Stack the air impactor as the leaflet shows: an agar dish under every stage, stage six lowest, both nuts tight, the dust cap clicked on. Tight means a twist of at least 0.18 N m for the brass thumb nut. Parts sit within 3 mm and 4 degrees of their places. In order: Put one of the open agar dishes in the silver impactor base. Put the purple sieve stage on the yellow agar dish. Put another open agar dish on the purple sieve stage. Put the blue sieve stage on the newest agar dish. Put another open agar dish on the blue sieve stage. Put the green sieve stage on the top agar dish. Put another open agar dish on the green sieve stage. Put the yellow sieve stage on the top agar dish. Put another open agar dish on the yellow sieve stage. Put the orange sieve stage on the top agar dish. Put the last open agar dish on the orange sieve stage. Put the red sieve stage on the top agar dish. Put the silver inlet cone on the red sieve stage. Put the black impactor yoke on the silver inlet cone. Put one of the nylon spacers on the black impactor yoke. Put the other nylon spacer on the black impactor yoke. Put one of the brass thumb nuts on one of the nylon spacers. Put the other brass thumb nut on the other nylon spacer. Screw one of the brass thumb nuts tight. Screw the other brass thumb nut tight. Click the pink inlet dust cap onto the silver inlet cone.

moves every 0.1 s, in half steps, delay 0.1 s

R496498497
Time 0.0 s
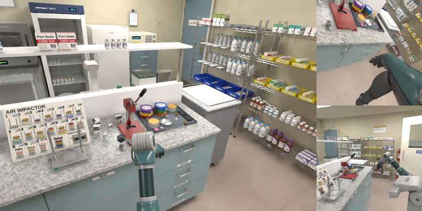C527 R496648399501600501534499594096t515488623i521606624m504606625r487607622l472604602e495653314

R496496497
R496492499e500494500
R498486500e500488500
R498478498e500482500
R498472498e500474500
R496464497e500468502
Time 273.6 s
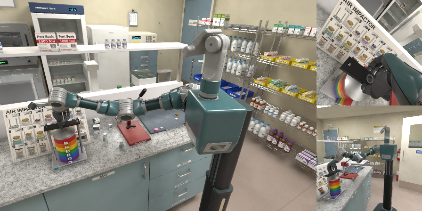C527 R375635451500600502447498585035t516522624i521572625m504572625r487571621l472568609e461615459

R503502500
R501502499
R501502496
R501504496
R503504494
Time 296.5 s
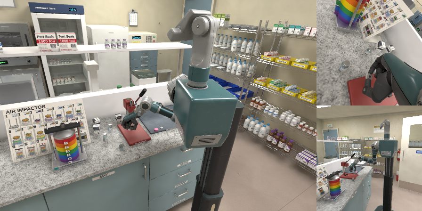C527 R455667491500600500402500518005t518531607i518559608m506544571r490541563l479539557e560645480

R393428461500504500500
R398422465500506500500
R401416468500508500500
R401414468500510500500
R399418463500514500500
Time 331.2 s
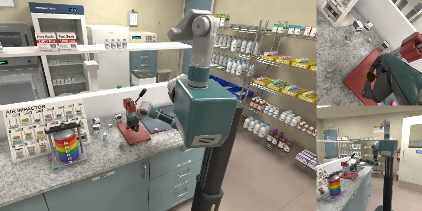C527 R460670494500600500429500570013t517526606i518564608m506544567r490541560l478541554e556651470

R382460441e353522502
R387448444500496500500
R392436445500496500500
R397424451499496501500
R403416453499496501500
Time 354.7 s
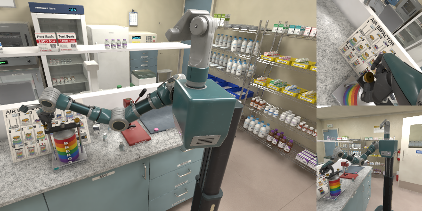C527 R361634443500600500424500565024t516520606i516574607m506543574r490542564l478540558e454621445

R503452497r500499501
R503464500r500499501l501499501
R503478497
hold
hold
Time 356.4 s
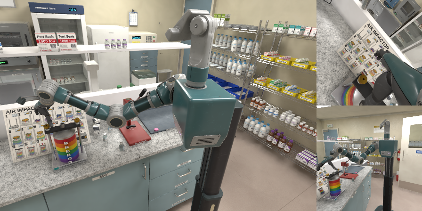C527 R361626443500600500424500565096t515464608i521630607m504628609r488628606l470620589e452617446

R503496500500492500500t500512509i500488509m500489509r500489509l502490509
R504496499500490500500t500512508i500486510m500488509r500488509l501490508
R504496499500488500500t500508505i500487509m500487508r500489508l500491507
R503498497500486500500i500488508m500488508r500488507l500490506
R503498497501482501500t500503502i500488506m500488505r500487504l500491506e502502518
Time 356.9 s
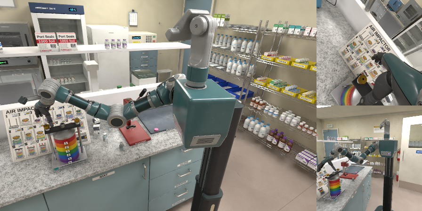C527 R361626443500600500420500560096t515478617i521615619m504615620r488615617l472607600e453618447

R503498497500470500500t500503502i500486504m500488502r500487502l501493504
R504496499500458500500t500506503i500487502m500488500r500489501l500497502
R504494499499452501500t500508504i500491501m500488500r500488500l500497501
R504496499499450501500t500511504i500490500m500487500r500488500l500494503
R503496497499456501500t500511503i500488500m500487500r500488500l501492503
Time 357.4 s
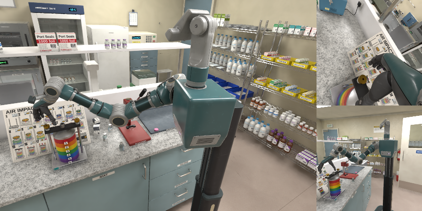C527 R361626443500600500406500533096t515485622i521596625m504596625r488596622l472597606e454620453

R503496497500464500500t500510501i500488500m500488500r500488500l501491503
R504498496500474500500t500510500i500488500m500488500r500488500l500488501
R503498497500484500500t500511500i500488500m500490500r500490500l500487500
R504498499500490500500t500512500i500495500m500495500r500495500l500490500
Rt500512500i500496500m500497500r500497500l500497500
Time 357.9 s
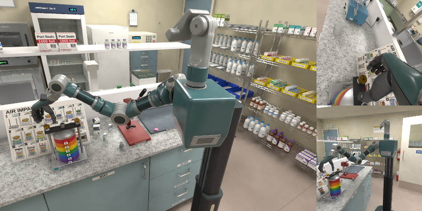C527 R361626443500600501400500503060t515502624i521578625m504577625r488577622l473580609e455620457

R504500499499494501500t500512500l500498500
R503502497499488501500t500507500i500499500m500500501
R503506500500488500500t500509499i500494499m500497500l500499500
R503512500500492500500t500502500i500499500m500499500
R503510497500494500500t500504500i500498500m500498500
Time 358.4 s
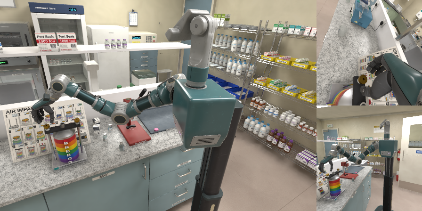C527 R361626443500600500400500494039t515519624i521571625m504573625r488574622l473576609e455620458

Rt500501500i500503500m500501500
R503498497500500500500
hold
R506500497
R508514474
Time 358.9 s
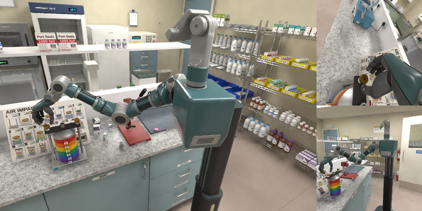C527 R361628443500600500400500492038t515520624i521574625m504573625r488574622l473576609e456621458

R512530445
R519528446
R527512476
R524502510
R512498531
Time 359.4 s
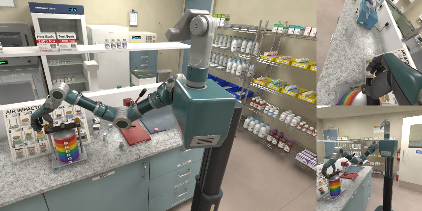C527 R364633434500600500400500492038t515520624i521574625m504574625r488574622l473576609e458625455

R503500542
R501500545r499493499
R502500547r499494499
R501498545m499493499
R483498529i499496500m499494499r500501500
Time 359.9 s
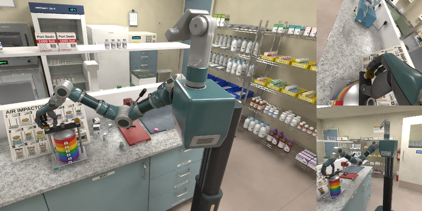C527 R365633443500600500400500492042t515520624i522577625m504578626r488573621l473576609e459625460

R458498503i499492500m500498500
R460498470
R482500444i500499500m500501500
R513498438i500501500m500501500
R533498443
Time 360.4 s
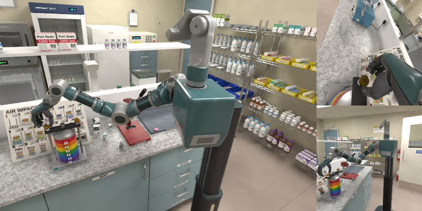C527 R358633441501600500400501493042t512515624i521572625m504573625r488574621l473576609e456621456

R542498465t502504500
R539498491t501501500
R526498514
R510500530
R502500541r499494500
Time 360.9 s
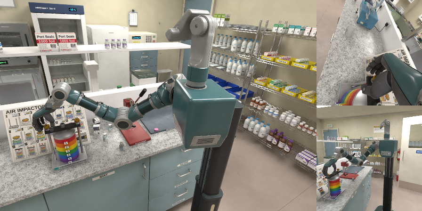C527 R365633436500600500400500492038t515520624i521573625m504573625r488579622l473576609e459626457

R502500544
R502500547r500494499
R501500545m499493498r500498499
R482500527m500494498r500501500
R458498503t499500500i499493499m500498499
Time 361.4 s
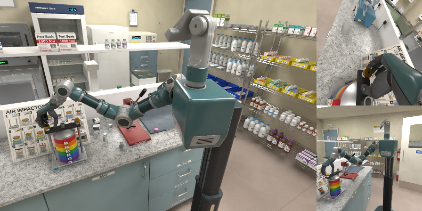C527 R364633447500600500400500492040t516520624i522578626m504573625r487572621l473576609e459624461

R460498470m500501500
R484498445i500499500m500501501
R513498438m500501501
R533498443t505504500i500501500
R540500464t503504500
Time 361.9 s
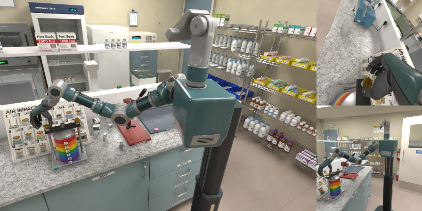C527 R360633438500600500400500492039t514519624i521573625m504573625r487574622l473576609e456623455

R538498490t501501500
R526498514
R512500531
R503500540r500495499
R502498541r500493499
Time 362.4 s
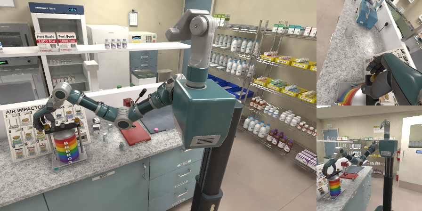C527 R365633437500600500400500492038t515521624i521573625m504573625r487579622l473576609e459626457

R502498547r500494499
R501500545m499493498r500498500
R482500530i499496500m500494498r500501500
R458500503i499493500m500498500
R460498470m500501501
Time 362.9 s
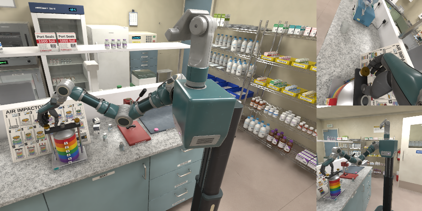C527 R363633447500600500400500492039t515521624i521576625m504572625r487572621l473576609e459624461

R482498444i500499500
R512498453m500501500
R529498478i500501500
R527500507t503504500
R513500521t501501500
